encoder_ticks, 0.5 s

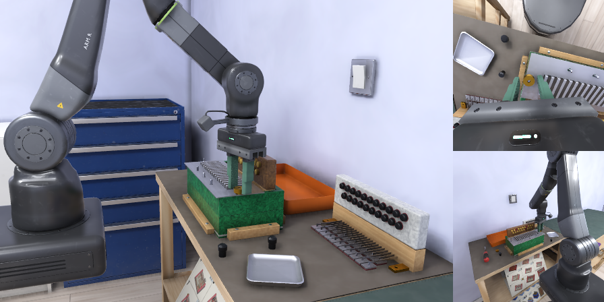R joints 8 30 101 0 49 153, 456 -124 115, 0 0 -100, -32 95 0, 37. Torso joints 487. Base. Camera 161 -893 387, 32 92 -23, 95 -32 1
2144,2389,3200,2051,2604,3788,37,487,0,0,2048

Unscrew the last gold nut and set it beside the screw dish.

2143,2395,3202,2051,2596,3789,0,487,0,0,2048
